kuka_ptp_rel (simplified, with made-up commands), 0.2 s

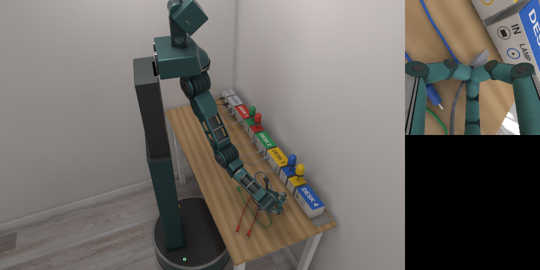R joints 61 29 49 32 -110 -23, 419 -287 42, 69 19 -70, 51 -81 28, 0, tips 0 -10 137, 5 3 135, -9 5 137. Torso joints 718. Base. Camera -72 -1094 1287, 11 74 -67, 98 -19 -4

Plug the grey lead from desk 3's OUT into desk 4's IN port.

PTP_REL {A1 -1.44, A2 -0.88, A3 1.37, A4 0.90, A5 1.19, A6 3.72}
GRIP(9.2)
SET_thumb({thumb_x 0.0, thumb_y -2.5, thumb_z 4.0})
SET_index({index_x 4.0, index_y 1.5, index_z 5.6})
SET_middle({middle_x -3.5, middle_y 2.5, middle_z 5.5})
